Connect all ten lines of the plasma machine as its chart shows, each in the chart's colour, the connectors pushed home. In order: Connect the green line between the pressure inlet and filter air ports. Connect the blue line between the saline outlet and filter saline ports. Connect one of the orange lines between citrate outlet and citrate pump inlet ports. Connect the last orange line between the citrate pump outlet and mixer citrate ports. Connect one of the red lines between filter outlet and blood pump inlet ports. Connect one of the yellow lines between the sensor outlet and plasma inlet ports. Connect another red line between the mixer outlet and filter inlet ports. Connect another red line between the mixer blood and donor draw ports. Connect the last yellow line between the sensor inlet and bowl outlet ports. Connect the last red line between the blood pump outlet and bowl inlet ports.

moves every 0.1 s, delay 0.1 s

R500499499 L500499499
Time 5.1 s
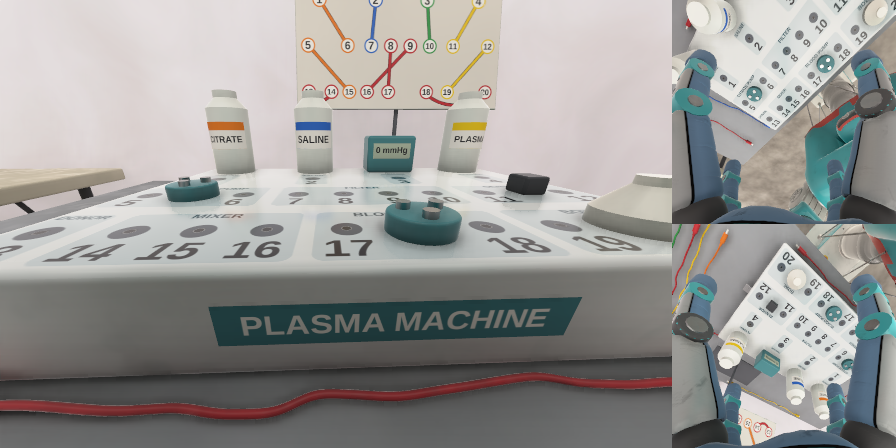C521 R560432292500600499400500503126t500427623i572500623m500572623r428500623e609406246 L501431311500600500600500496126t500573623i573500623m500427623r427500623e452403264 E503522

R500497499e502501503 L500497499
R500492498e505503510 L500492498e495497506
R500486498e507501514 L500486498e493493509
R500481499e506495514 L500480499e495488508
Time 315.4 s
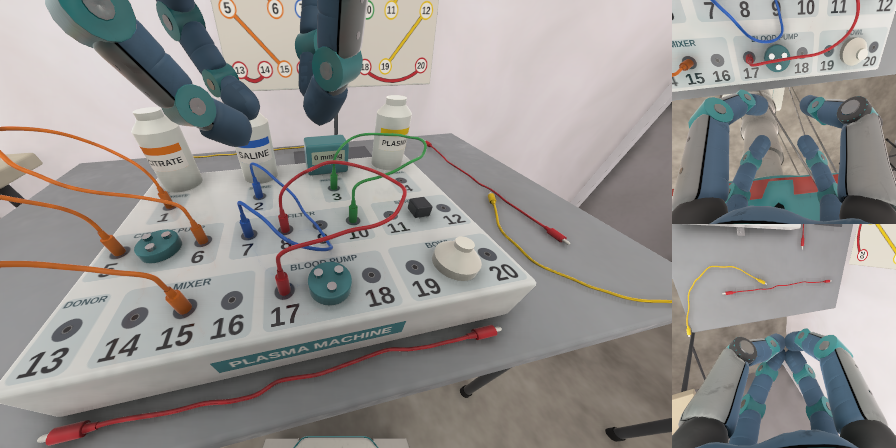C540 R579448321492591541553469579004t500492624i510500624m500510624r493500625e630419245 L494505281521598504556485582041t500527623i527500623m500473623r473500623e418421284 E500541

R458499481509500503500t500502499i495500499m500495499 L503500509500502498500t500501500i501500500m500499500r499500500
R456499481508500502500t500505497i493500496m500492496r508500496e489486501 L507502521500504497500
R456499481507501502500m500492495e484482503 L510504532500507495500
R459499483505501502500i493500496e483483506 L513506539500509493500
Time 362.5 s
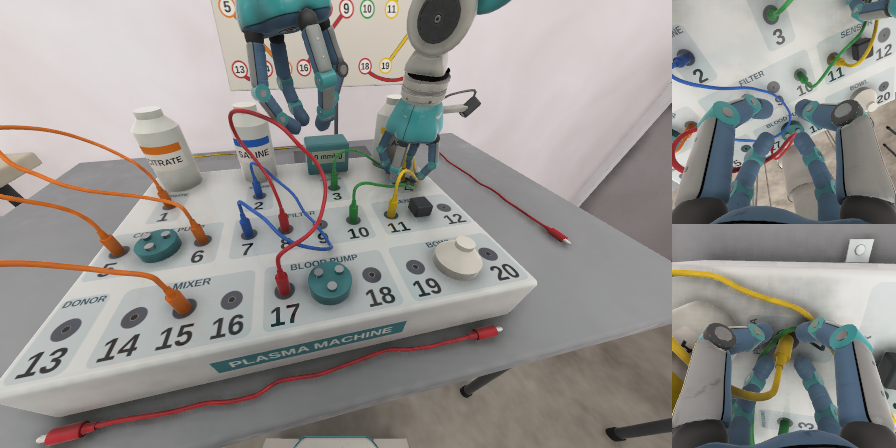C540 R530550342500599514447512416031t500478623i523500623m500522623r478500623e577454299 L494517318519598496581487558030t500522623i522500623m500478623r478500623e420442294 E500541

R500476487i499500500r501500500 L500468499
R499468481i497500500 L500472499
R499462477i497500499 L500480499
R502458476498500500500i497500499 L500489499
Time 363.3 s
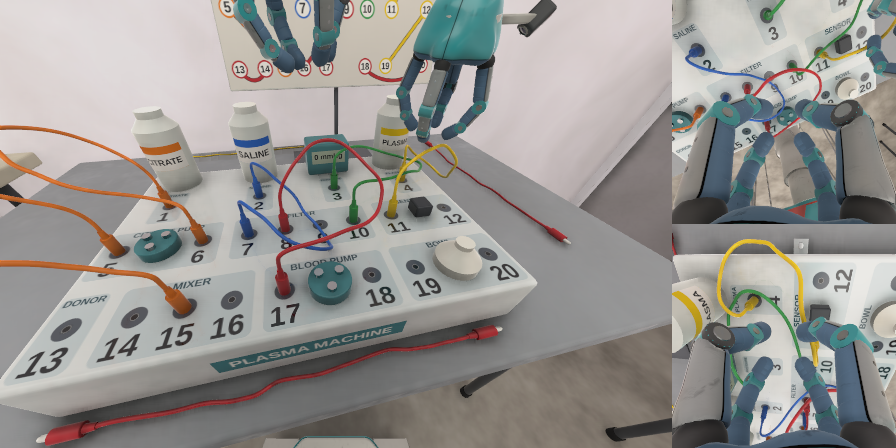C540 R533523328501600509446508416036t500475623i524500623m500525623r476500623e588433291 L494503318519598496581486558031t500522623i522500623m500478623r478500623e419436292 E500541

R540486489486502499500
R546494490486503499500
R549499490486503498500
R548504490486503498500e522509493
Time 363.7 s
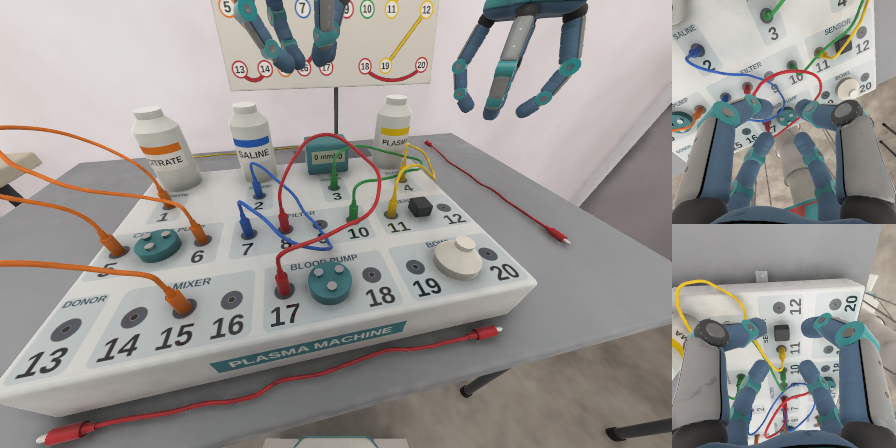C540 R550517322502599489443493418044t500471623i528500623m500529623r472500623e601433286 L494503318519598496581486558031t500522623i522500623m500478623r478500623e419436292 E500541

R546509491486503499500e518510495
R543516491486503499500e515516498
R541522491486503498500
R541528492486503498500
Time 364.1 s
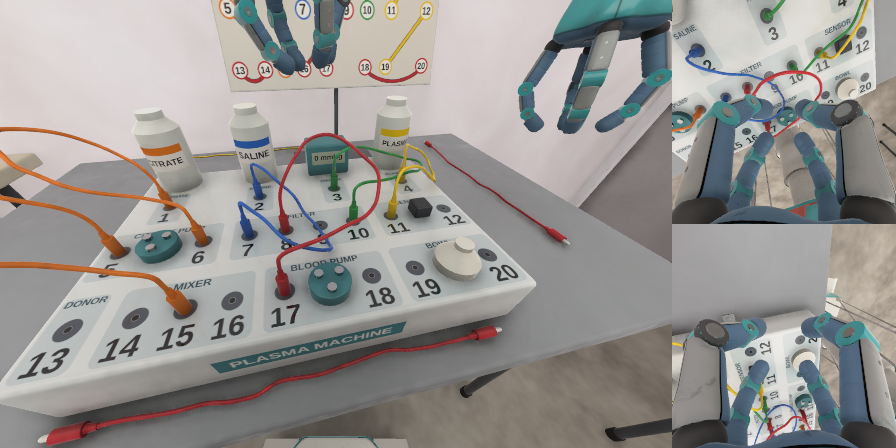C540 R570521318503595468439477424044t500471623i528500623m500529623r471500623e610438284 L494503318519598496581486558031t500522623i522500623m500478623r478500623e419436292 E500541

R540530492486503498500
R540531492486502498500
R540532492486502499500
R540532491486503499500
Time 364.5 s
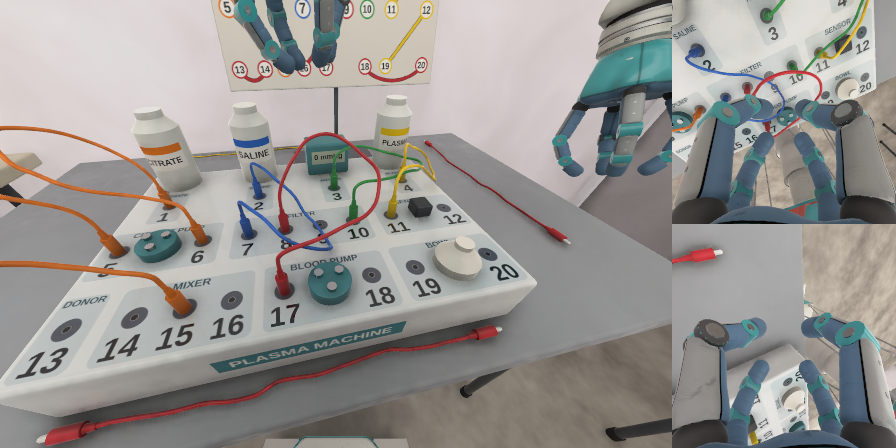C540 R588534315504585448435463433044t500471623i528500623m500529623r471500623e613450286 L494503318519598496581486558031t500522623i522500623m500478623r478500623e419436292 E500541

R540531491486503498500
R539531492488502498500 L500498499
R538530492490502499500
R535527492493501499500
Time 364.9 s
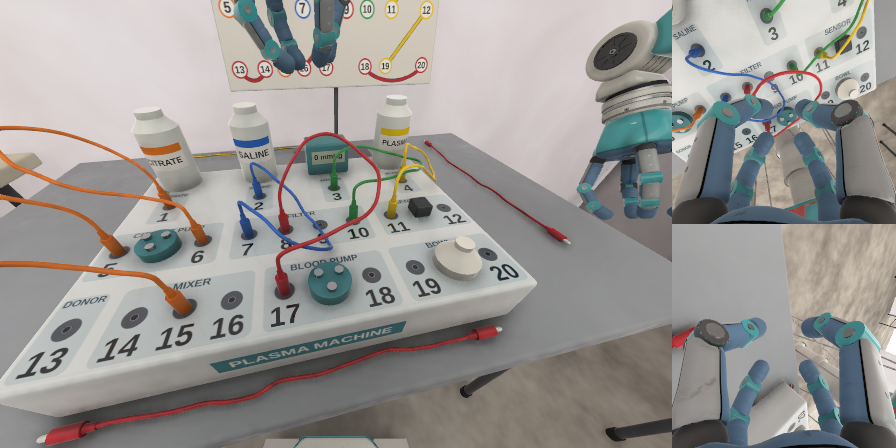C540 R606549311503573431432451445044t500471623i528500623m500529623r471500623e611467289 L494503318519598496581486558031t500522623i522500623m500478623r478500623e419436292 E500541

R530522493496501499500
R521515495498500499500
R513508497
R506503499
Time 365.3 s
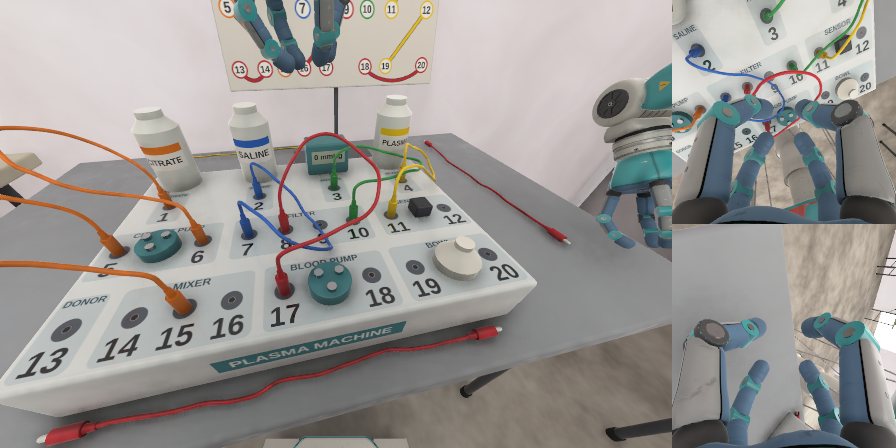C540 R619559308502567425431447451044t500471623i528500623m500529623r471500623e609482288 L494503318519598496581486558031t500522623i522500623m500478623r478500623e419436292 E500541

hold
hold
hold
hold
B500500501
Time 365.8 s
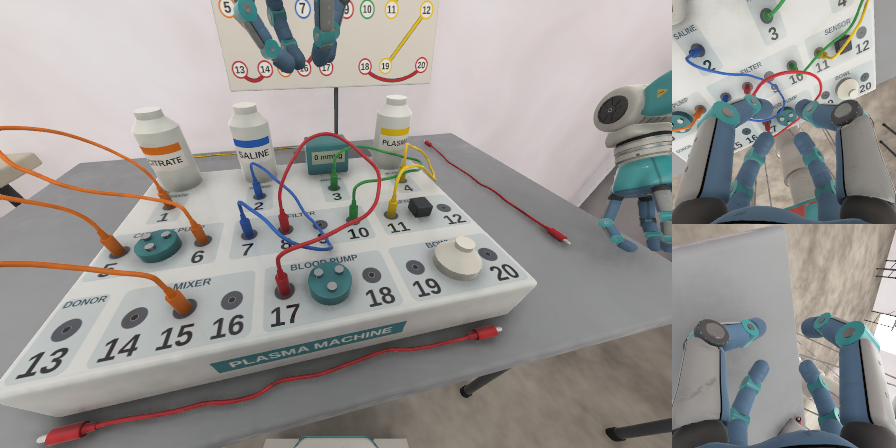C540 R620560308502567426431447450044t500471623i528500623m500529623r471500623e608484288 L494503318519598496581486558031t500522623i522500623m500478623r478500623e419436292 E500541

B501500510
B502500527
R499499500 L499499500 B502501545
R498498500 L498499500500499500500 B502502554
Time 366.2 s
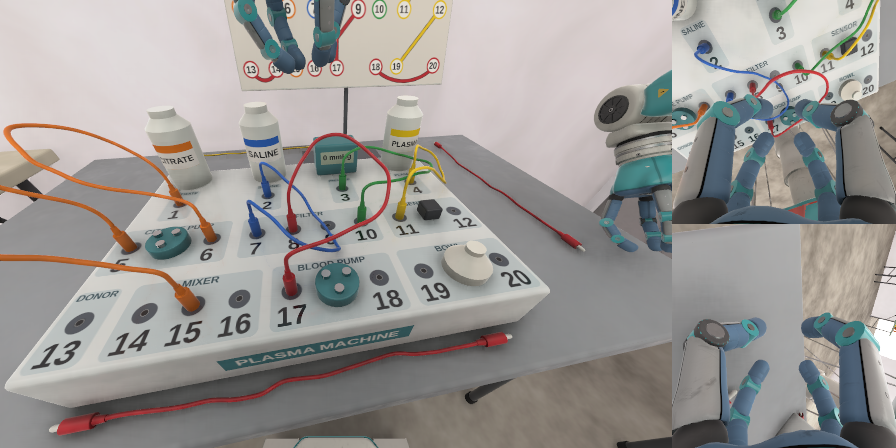C540 R620560308502567426431447450044t500471623i528500623m500529623r471500623e610483286 L494503318519598496581487558031t500522623i522500623m500478623r478500623e420436294 E500541

B503504554
L500499500 B503506546
R500500500 B502508530
B501510511
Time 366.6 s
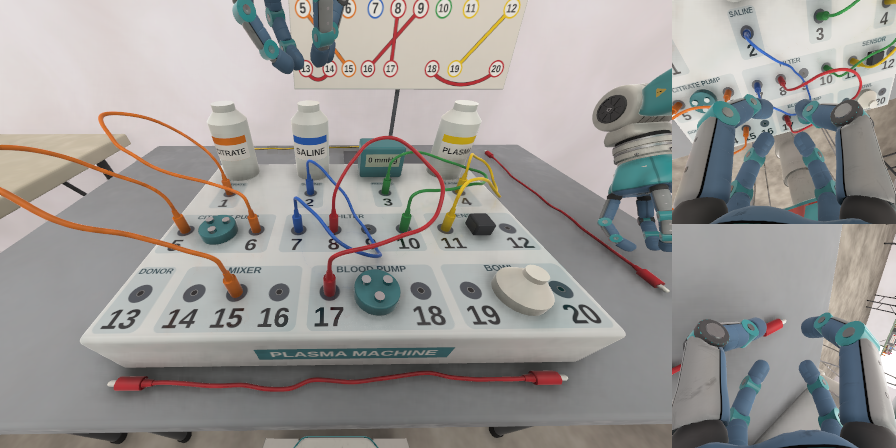C540 R620560308503567426431447450044t500471623i528500623m500529623r471500623e609483287 L494503318519598496580487558031t500522623i522500623m500478623r478500623e419436293 E500541

R502498497 L502498497
hold
hold
hold
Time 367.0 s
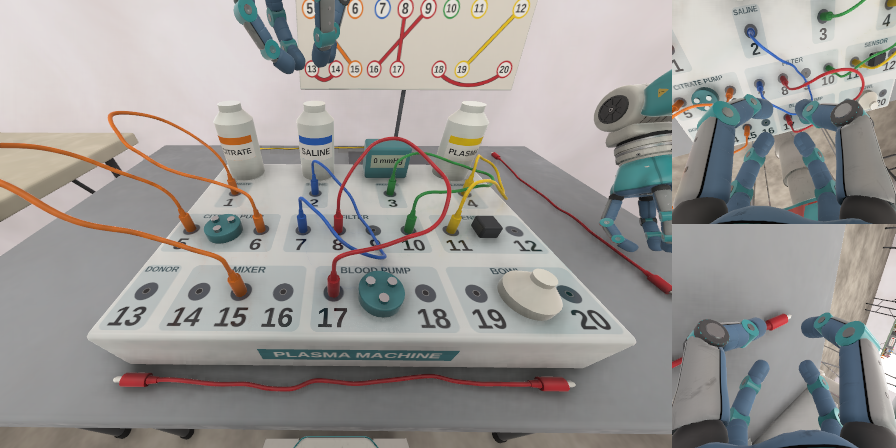C540 R620560308502567426431447450044t500471623i528500623m500529623r471500623e608483288 L494503318519598496580487558031t500522623i521500623m500478623r478500623e419436292 E500541

R500502493t500501499i498500499m500498499r502500499 B500500500
R500505486t500507498i490500497m500490497r510500497
R499508481t500503500i496500500m500496500r504500500
R499511479500501499500t500504499i494500498m500494498r506500498
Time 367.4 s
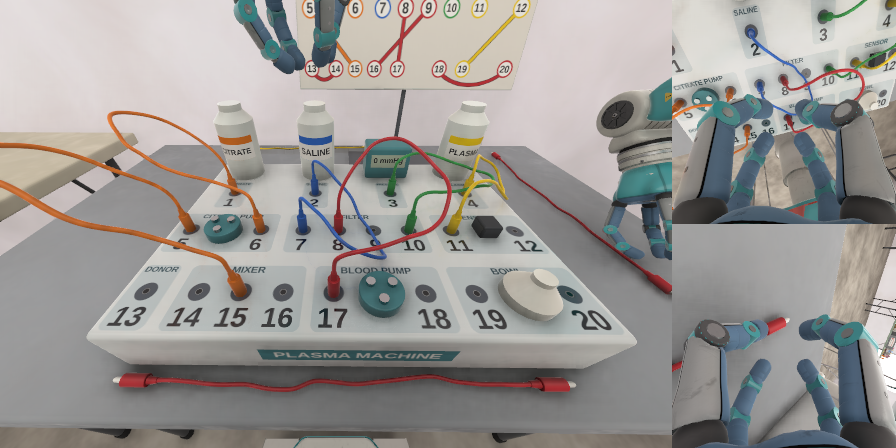C540 R620562305503567426431447450036t500475622i524500622m500524622r476500622e611482287 L494503318519598496580487558031t500522623i521500623m500478623r478500623e419436292 E500541

R499513483t500511496i485500494m500485494r515500494
R500512490t500501500i497500500m500498500r503500500
R500509495t500506498i490500497m500490497r510500497
R500506498t500495503i509500504m500508504r491500504
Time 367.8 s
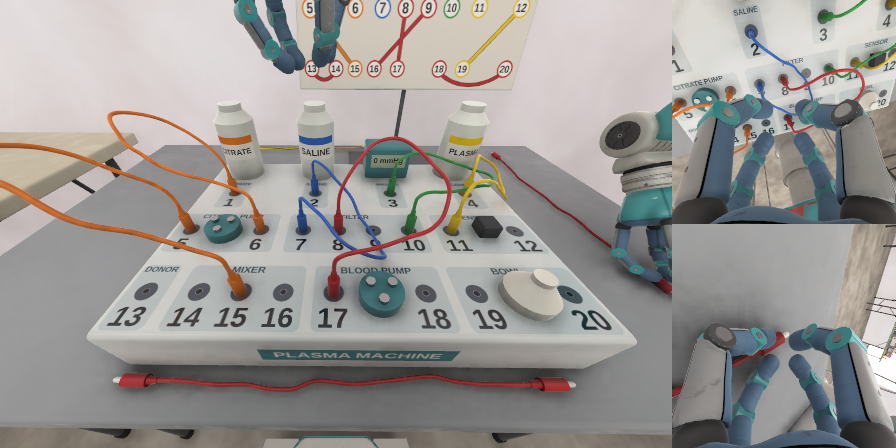C540 R620568299503567425430448451022t500480621i515500620m500516620r484500620e615482285 L494503318519598496580487558031t500522623i522500623m500478623r478500623e419436292 E500541

R500503498t500496502
Rt500494503m500509503r489500504
Ri498500501m500498501r494500502
Rt500495502r496500502
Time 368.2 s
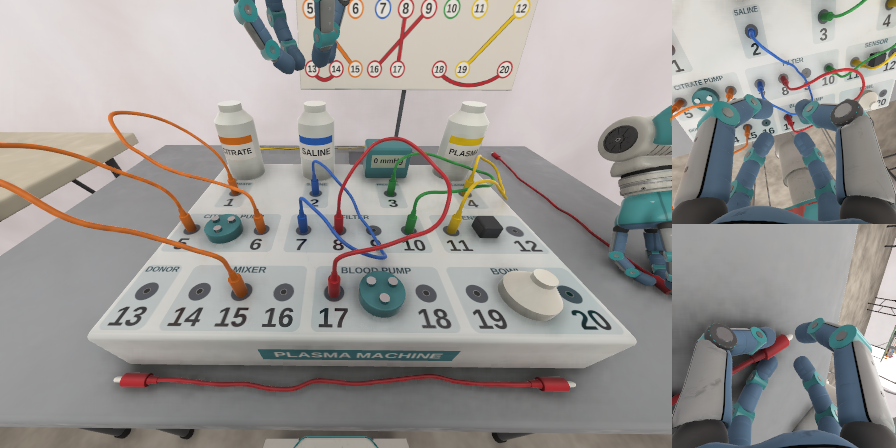C540 R620568299503567426430448451027t500481621i522500623m500522623r483500621e614483285 L494503318519598496580487558031t500522623i522500623m500478623r478500623e419436292 E500541

hold
Ri495500500m500495500
Ri495500500m500495500
Ri495500500m500495500
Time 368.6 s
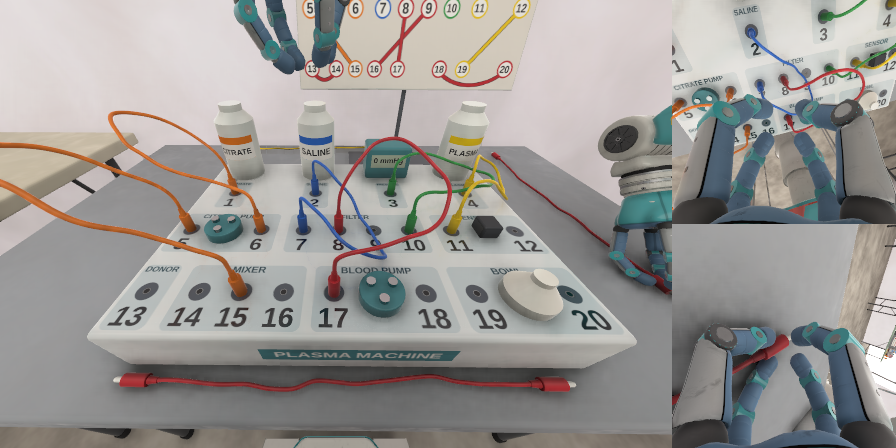C540 R620568299502567426430448451022t500481621i517500623m500517623r483500621e614483285 L494503318519598496580487558031t500522623i522500623m500478623r478500623e419436292 E500541

Ri495500500m500495500
Ri495500500m500495500
Ri495500500m500495500
Ri494500500m500495500
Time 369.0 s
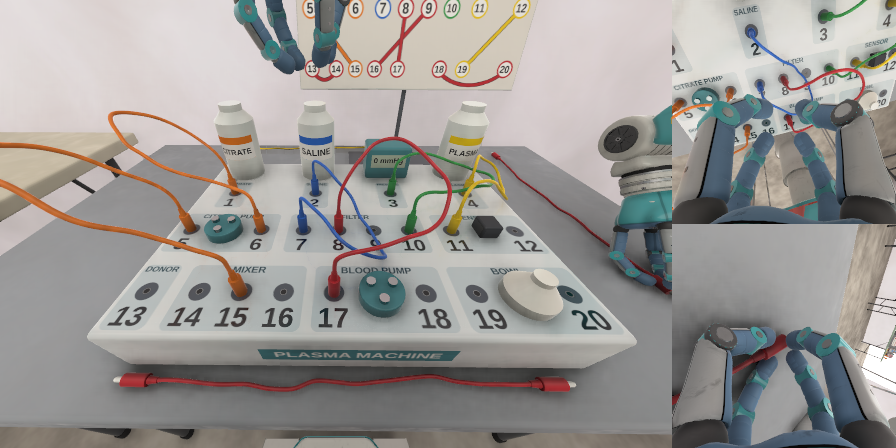C540 R620568299502567426430448451016t500481621i511500623m500511623r483500621e614483285 L494503318519598496580487558031t500522623i522500623m500478623r478500623e419436292 E500541

Ri494500500m500494500
Ri494500500m500494500
Rt500499501i494500497m500494497r501500500
Rt500507498i483500489m500483489r513500495
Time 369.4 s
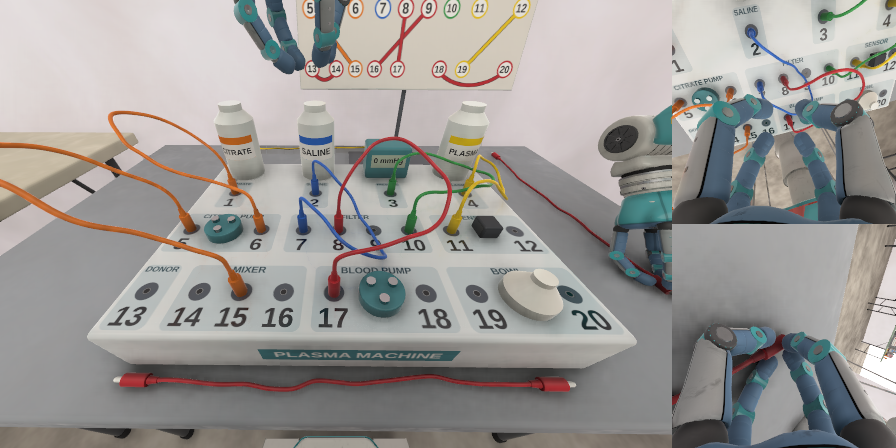C540 R620568299502567426430448451013t500481621i507500625m500507625r483500621e614483285 L494503318519598496580487558031t500522623i522500623m500478623r478500623e419436292 E500541

Rt500514494i474500480m500475480r522500488
Rt500515492i472500477m500473478r523500486
Rt500514492
hold
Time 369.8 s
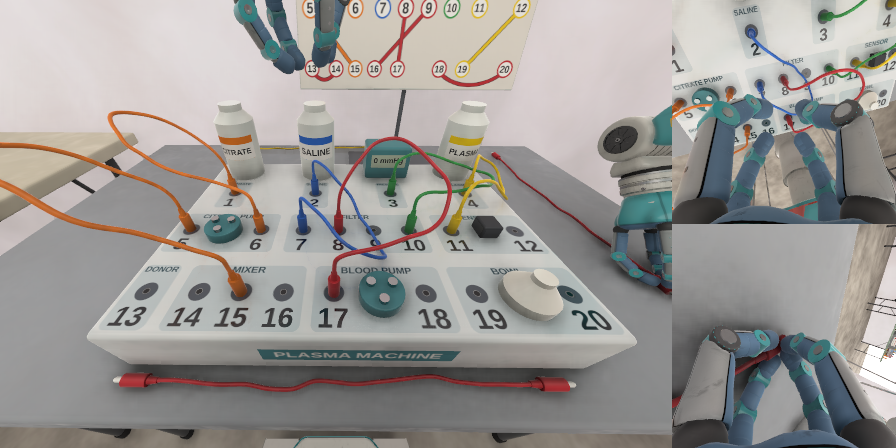C540 R620569298503567426430448451006t500485620i506500623m500505622r487500620e614483285 L494503318519598496580487558031t500522623i522500623m500478623r478500623e419436292 E500541

hold
hold
hold
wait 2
R500493499
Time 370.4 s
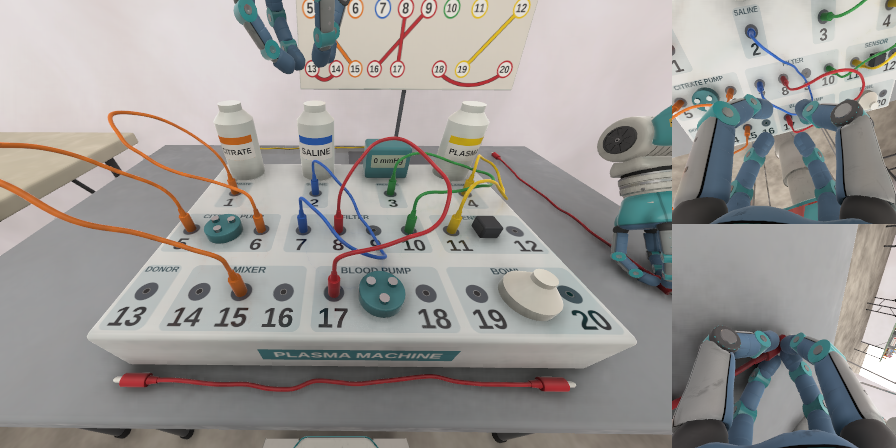C540 R620569298503567425430448451006t500485620i506500623m500504622r487500620e614483285 L494503318519598496580487558031t500522623i522500623m500478623r478500623e419436292 E500541

R500482499
R500465499500499501500t500510495i476500481m500478483r518500489
R499452500501499502500t500507497i480500486m500482488r514500493
R499446503502498502500
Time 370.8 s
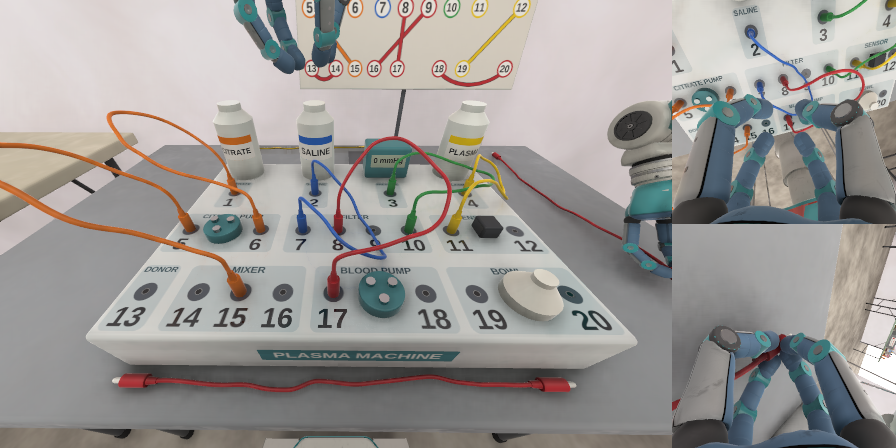C540 R620561298503567425431447451005t500485620i505500623m500504622r487500620e617476284 L494503318519598496580487558031t500522623i521500623m500478623r478500623e419436292 E500541

R499444507503497503500
R499445511503496504500m500482487r513500492
R500445515504496505500e501466494
R500446517505495505500e500471495
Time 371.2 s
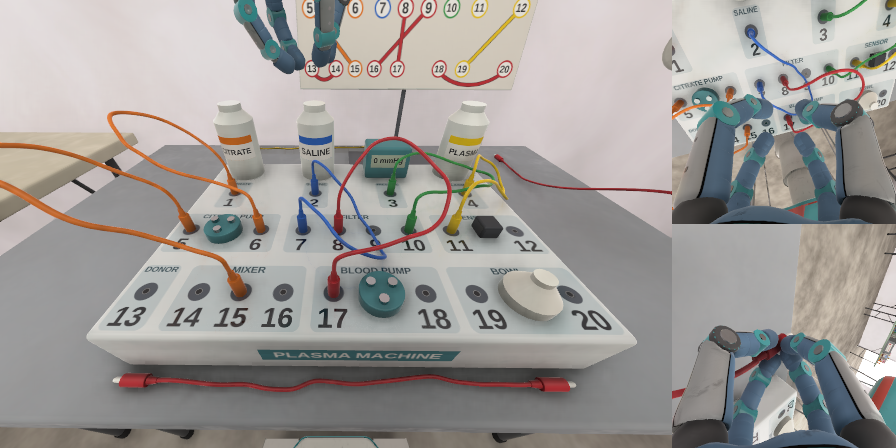C540 R620537302503570429435447445007t500484621i506500623m500504622r487500621e623458280 L494503318519598496580487558031t500522623i521500623m500478623r478500623e419436292 E500541

R499446519505494506500e499476495
R499447519506493507500
R499447519507492507500
R500446518508491508500
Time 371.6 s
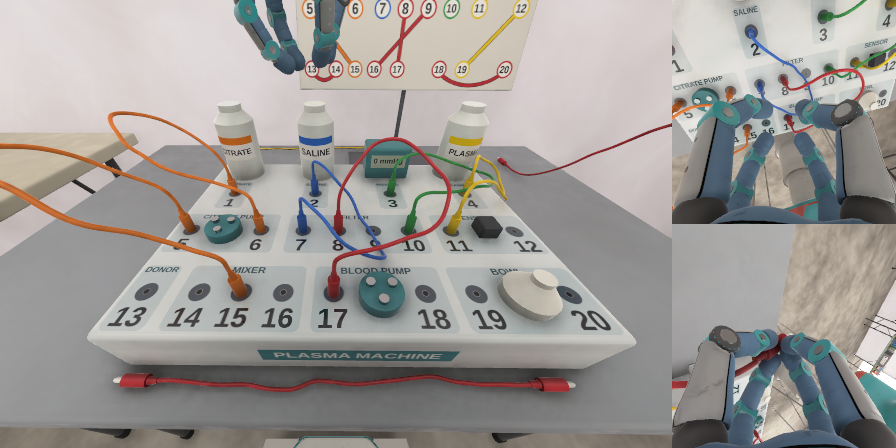C540 R619514311502576435446446435007t500484621i506500623m500504622r487500621e623447277 L494503318519598496580487558031t500522623i521500623m500478623r478500623e419436292 E500541

R500447517509491509500
R500450514510490510500
R499452510510489510500
R500453505510489510500
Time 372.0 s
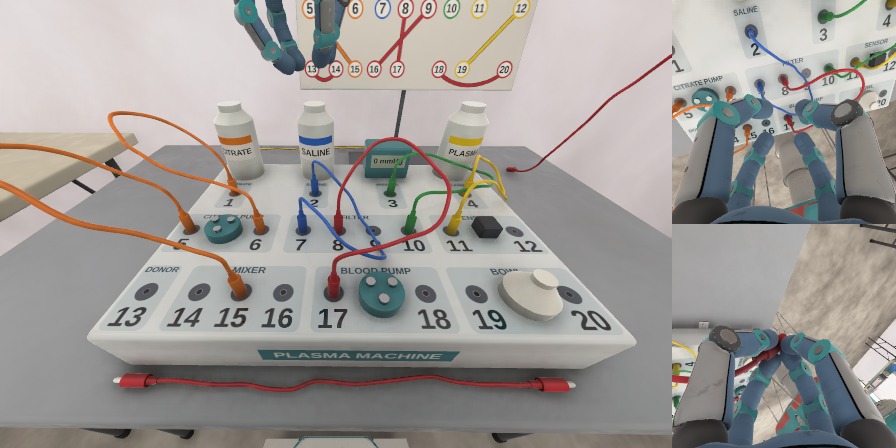C540 R619492319500584446463450422007t500484621i506500623m500504622r487500621e622438275 L494503318519598496580487558031t500522623i522500623m500478623r478500623e419436292 E500541

R500455501511489511500e500478488
R498456499511488511500t500509495r512499493e498475486
R495455497511488510500e497476486
R491455496510489510500e496477485
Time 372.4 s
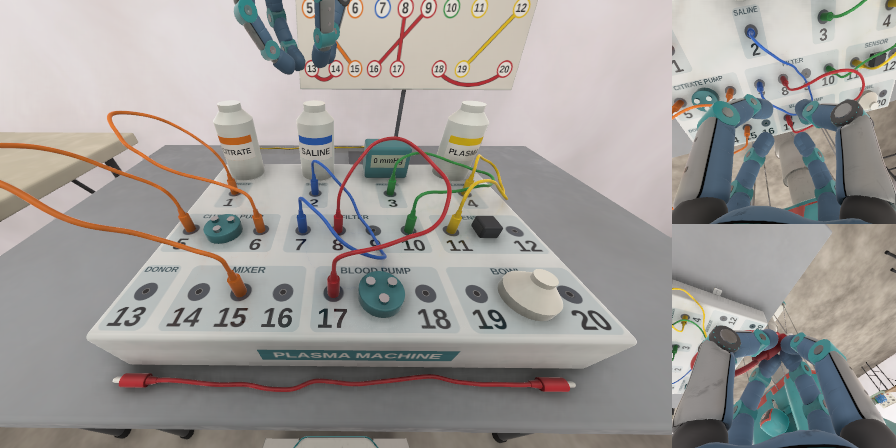C540 R619472321493591460486459410007t500484621i506500623m500504622r487500621e621429269 L494503318519598496580487558031t500522623i522500623m500478623r478500623e419436292 E500541

R488456494510489511500e496478485
R484460493510489511500e499482484
R479465492510489511500e502488484
R475471491511489511500
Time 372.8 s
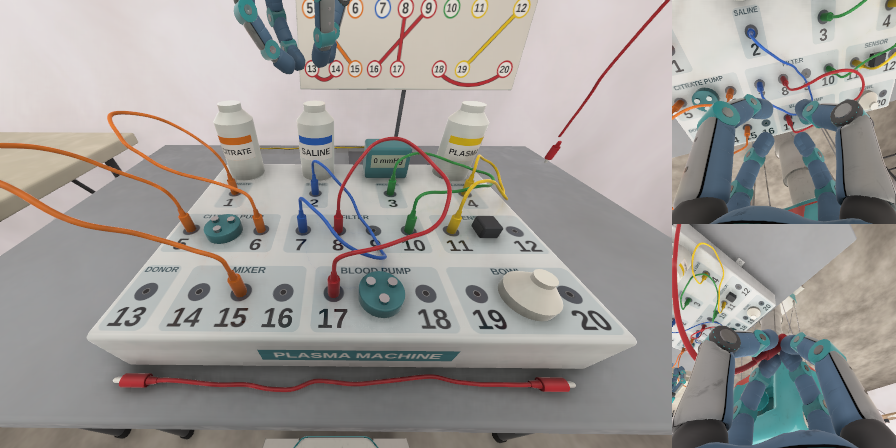C540 R613454319484595472507473404006t500484621i506500623m500504622r487500621e620420263 L494503318519598496580487558031t500522623i522500623m500478623r478500623e419436292 E500541

R471475490511489511500
R466480489510489511500r512499493
R461484488510489511500r512499493
R457491486511489511500r512499493
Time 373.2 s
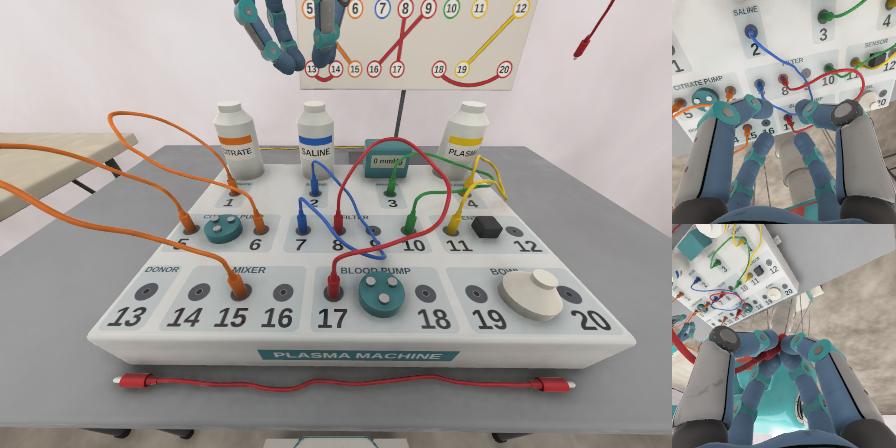C540 R600443315472595484527492404006t500484621i506500623m500504622r487500621e623417255 L494503318519598496580487558031t500522623i522500623m500478623r478500623e419436292 E500541

R454496485511489511500r512499493
R451498484510489511500t500510494i478500484m500481486r514499492e507501487
R449499484510489511500t500512493i476500482m500478484r516499490e504499489
R448499485510490510500t500513492i473500479m500476481r519498488
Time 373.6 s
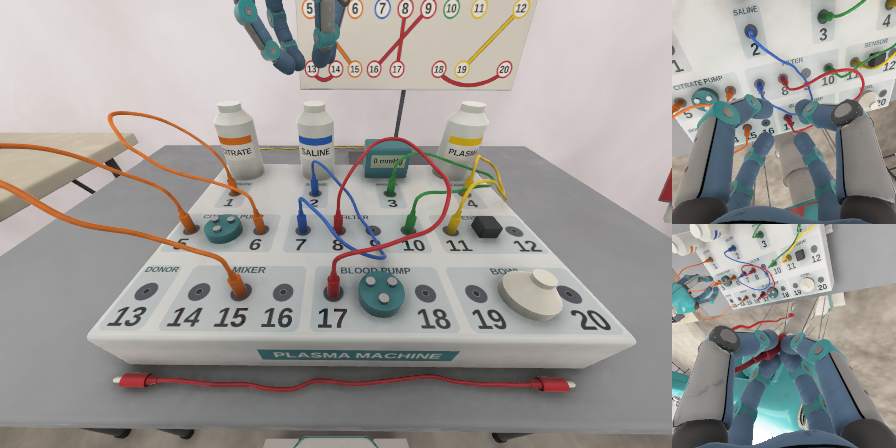C540 R580441309459591492543512410006t500484621i506500623m500504622r487500621e627417249 L494503318519598496580487558031t500522623i522500623m500478623r478500623e419436292 E500541

R448498484509491509500t500514492i472500478m500475480r520498487
R449499484507492508500r520498487 L500498498
R448499484506493507500r520498487 L498499497500499499500t500504500i504500500m500496500r496500500
R450499485506494506500r520498487e491491504 L492499489500498497500t500506500i506500500m500494500r494500500
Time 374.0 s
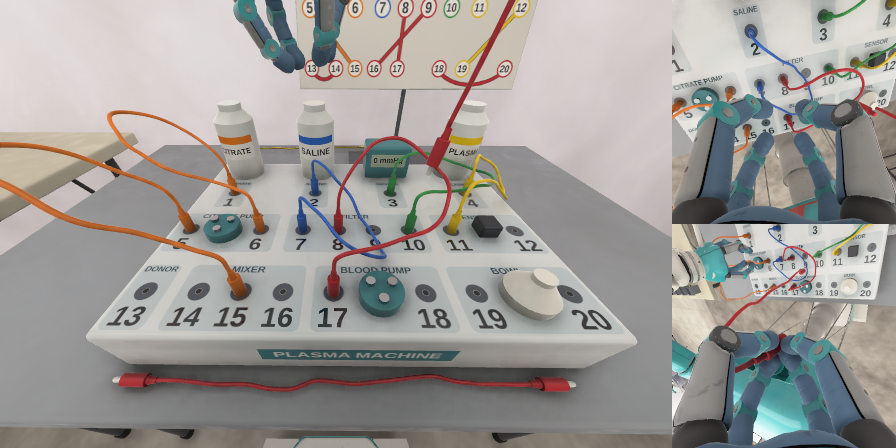C540 R557441302447585497552530420005t500485620i506500623m500504622r487500621e627416248 L494503318519598496580487558031t500522623i521500623m500478623r478500623e419436292 E500541

R453498486505495506500t500511494i475500482m500479484r517498490e489489504 L486499479500496494500r495500500
R457498486504496505500t500509495i478500484m500481486r514498492 L480501469499494491500
R461498487504497504500t500508496i480500486m500483488r512498493 L476503462499493489500
R466499490503498502500r512498493 L475504460499493489500
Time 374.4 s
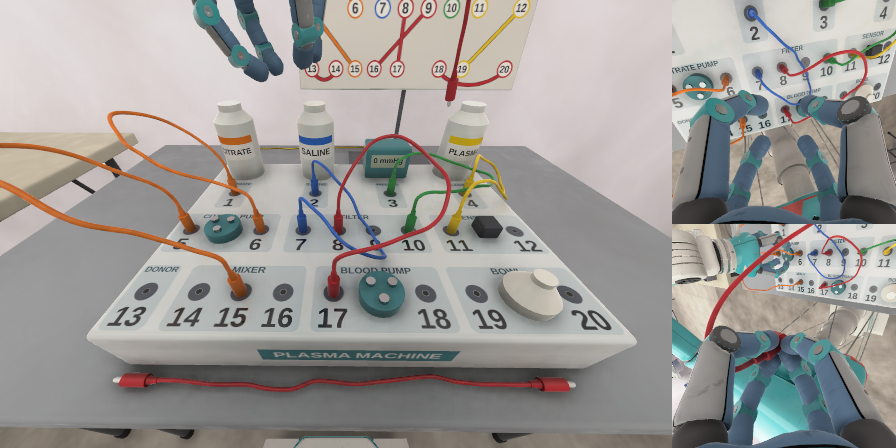C540 R536441296441580499555540427006t500485620i506500623m500504622r487500621e622412250 L489504310528596498575480563042t500528623i527500623m500473623r473500623e407435289 E500541

R470499491502498502500r512498493 L476504462499494490500
R474498492r512498493 L482503470499495492500
R478499493r512498493 L489502480499497495500
R483501494r512498493 L495500490499499498500
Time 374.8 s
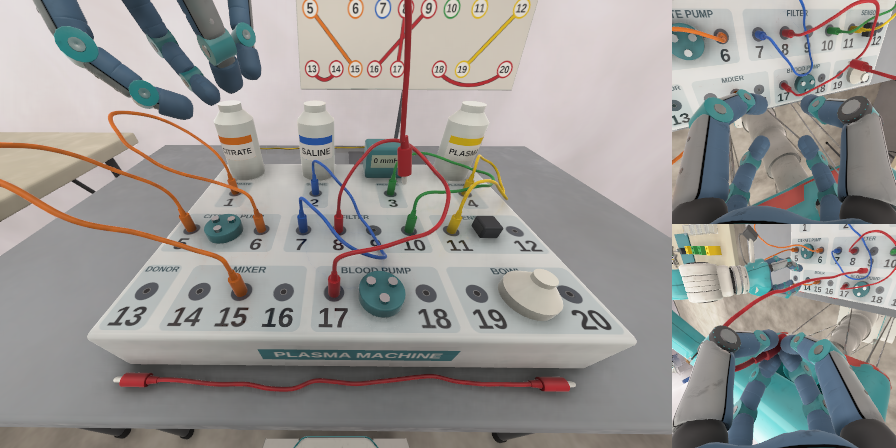C540 R522441292438579500556544430006t500484621i506500623m500504622r487500621e617409254 L479506295542591500565470570042t500528623i527500623m500472623r473500623e390435279 E500541

R488503496r512498493 L499499497
R492504497r512498493e494496500
R495505498r512498493 L501499500500500500500
Rr512498493
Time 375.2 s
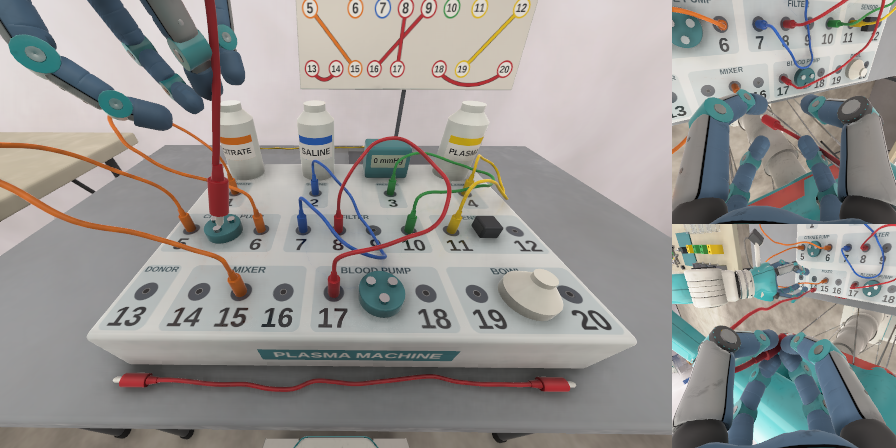C540 R516443290438579500556543429006t500484621i506500623m500504622r487500621e613406255 L478506292544590500563469571042t500528623i527500623m500472623r473500623e387436278 E500541

Rr512498493
Rr512498493
Rr512498493
Rr512498493
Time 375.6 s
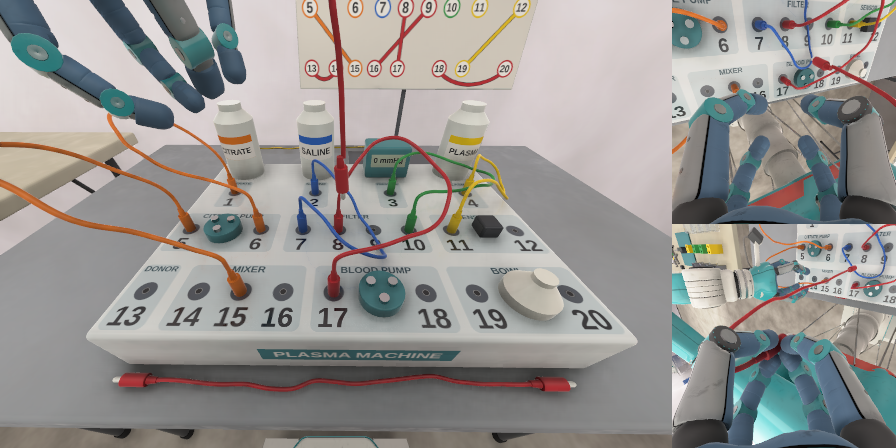C540 R515443290438579500556544429006t500484621i506500623m500504622r487500621e612406255 L478506292544590500563469571042t500528623i527500623m500472623r473500623e387436278 E500541

Rr512498494
R500499499r512498494
Rr512497494
Rr512497493
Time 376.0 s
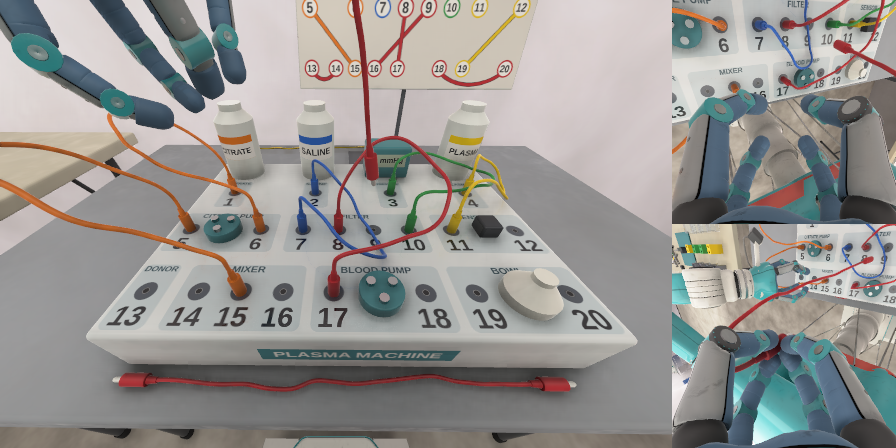C540 R516443290438579500556544429006t500484621i506500623m500504622r487500621e612406255 L478506292544590500563469571042t500528623i527500623m500472623r473500623e387436278 E500541

Rr512497493
Rr512497493
Rr512497494
Rr512497494
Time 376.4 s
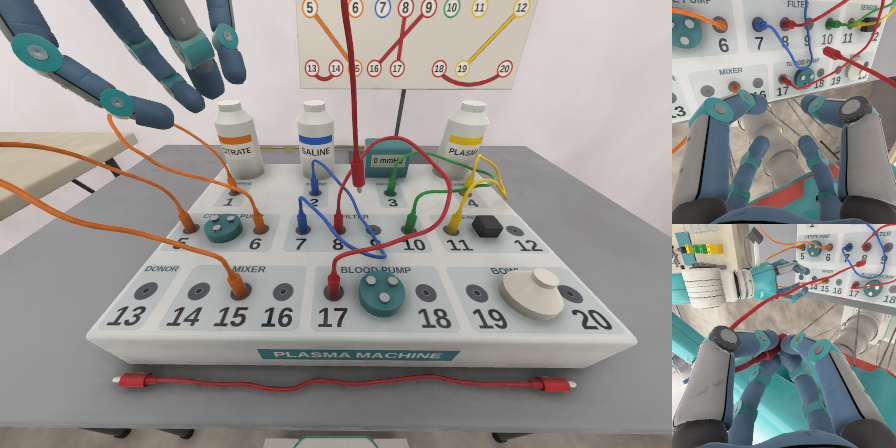C540 R516444290438579500556544429006t500484621i506500623m500504622r487500621e612406255 L478506292544590500563469571042t500528623i527500623m500472623r473500623e388436278 E500541

Rr512497494
Rr512497493
Rr512497493
Rr512497493
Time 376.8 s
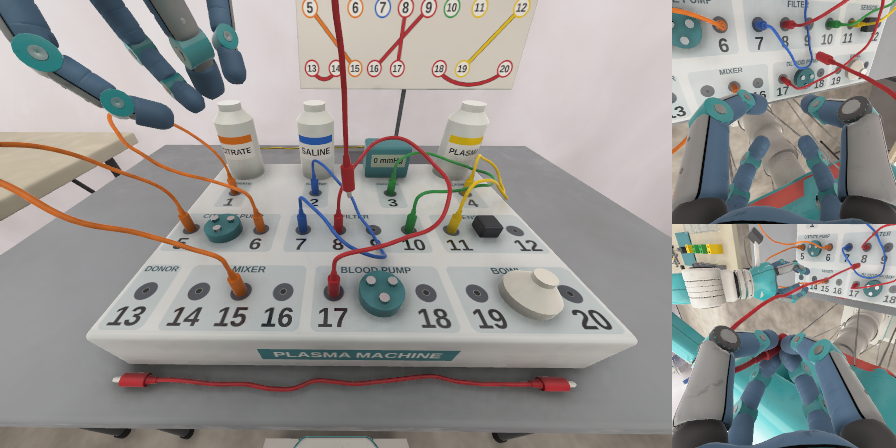C540 R516444290438579500556544429006t500484621i506500623m500504622r487500621e612406255 L478506292544590500563469571042t500528623i527500623m500472623r473500623e388436278 E500541

Rr512497493
Rt501509495r512497494
Rr512497494
Rr512497494
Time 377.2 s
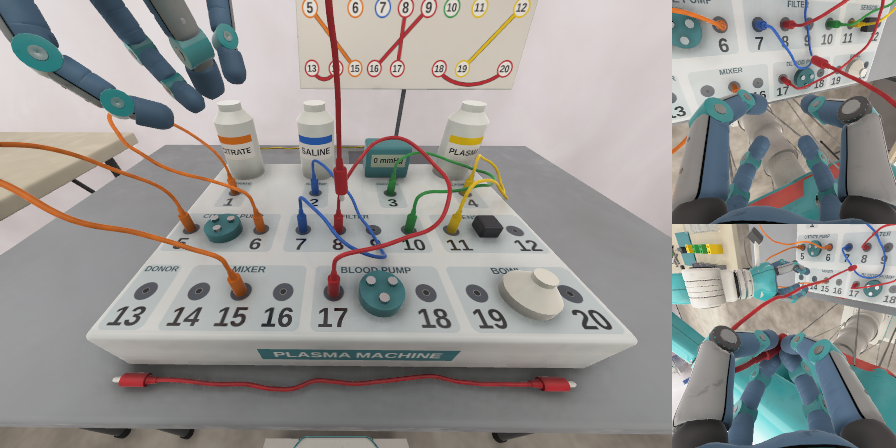C540 R515444290438579500556544429006t500484621i506500623m500504622r487500621e612406255 L478506292544590500563469571042t500528623i527500623m500472623r473500623e388436278 E500541

Rr512497493
Rr512497493
Rr512497493
Rr512497493
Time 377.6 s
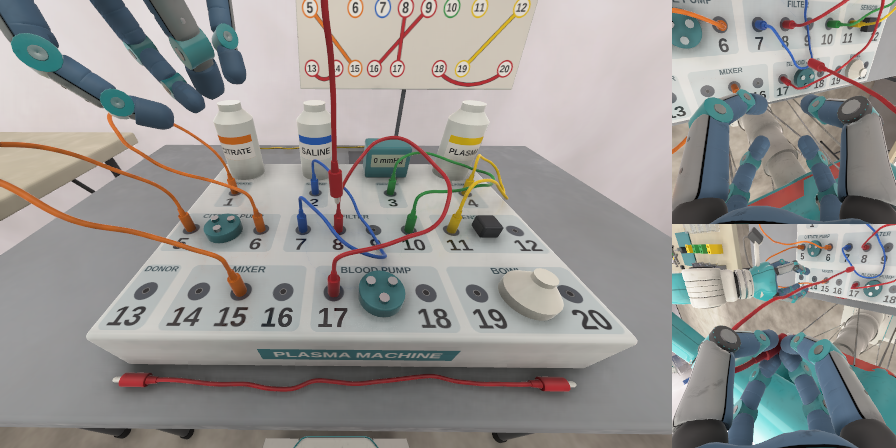C540 R515444290438579500556544429006t500484621i506500623m500504622r487500621e612406255 L478506292544590500563469571042t500528623i527500623m500472623r473500623e388436278 E500541

Rr512497493
Rr512496493
Rr512496493
Rt501509495r512496493
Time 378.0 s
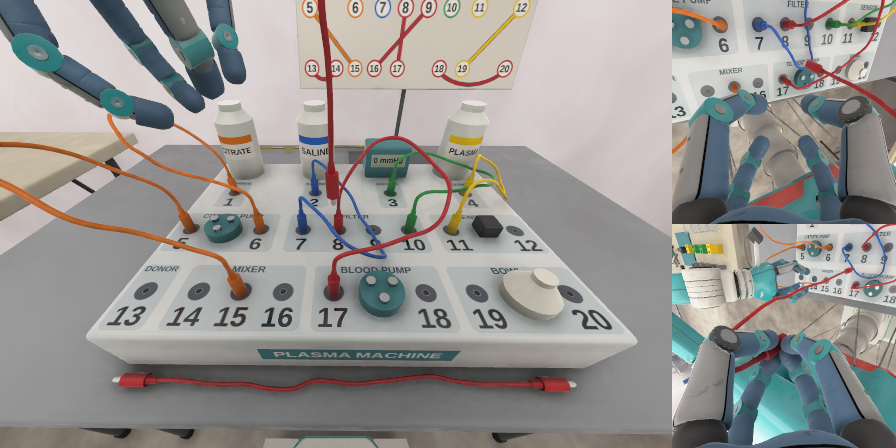C540 R515444290438579500556544429006t500484621i506500623m500504622r487500621e612406255 L478506292544590500563469571042t500528623i527500623m500472623r473500623e388436278 E500541

Rt501509495r512496493
Rt501509495r512496493
Rt501509495r512496493
Rt501509495r512496493
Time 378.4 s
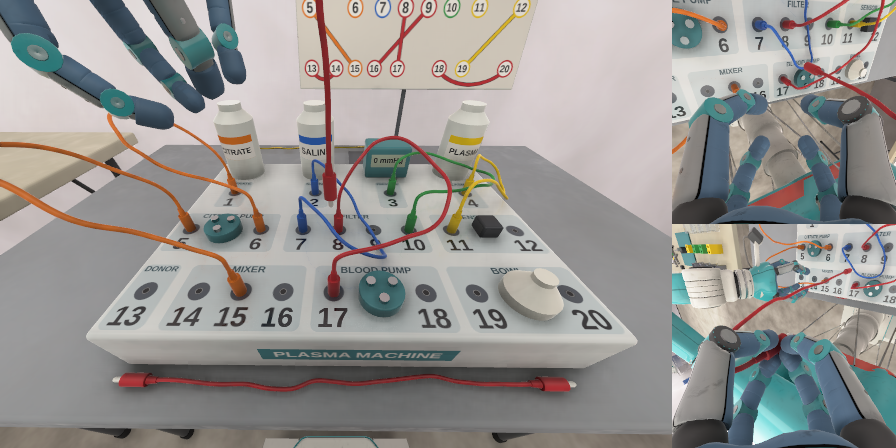C540 R515444290438579500556544429006t500484621i506500623m500504622r487500621e612406255 L478506292544590500563469571042t500528623i527500623m500472623r473500623e388436278 E500541

Rt501509495r512496494
Rt501509495r512496494
Rt501509495r512496493
Rt501509495r512496493
